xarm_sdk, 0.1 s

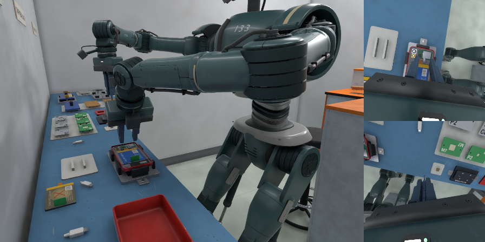R 443 -254 157, -1 0 -100, 45 -89 0, 9. L 454 2 66, -2 -50 -87, -100 3 0, 26. Base. Camera 592 629 290, -42 -86 -28, -90 44 -2
right.set_servo_cartesian([443.2, -254.3, 157.1, -179.8, 0.5, 26.9])
right.set_gripper_position(69)
left.set_servo_cartesian([453.7, 1.6, 66.4, 180.0, -30.0, -91.7])
left.set_gripper_position(201)
base.move(0.0, 0.0, 0.0)

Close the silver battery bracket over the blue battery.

right.set_servo_cartesian([443.2, -254.4, 157.2, -179.8, 0.4, 26.9])
right.set_gripper_position(0)
left.set_servo_cartesian([453.1, -9.9, 66.5, 179.7, -30.5, -78.6])
base.move(-0.1, 0.0, 0.0)
